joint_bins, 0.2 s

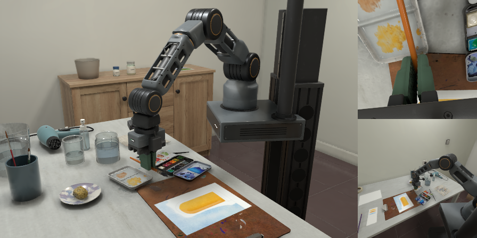R joints -46 52 80 0 48 -82, 436 391 63, 0 0 -100, -79 -62 0, 6. Torso joints 469. Camera 417 1233 469, -8 -95 -31, -100 9 0

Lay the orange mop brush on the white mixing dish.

138 139 112 128 132 108 17 128
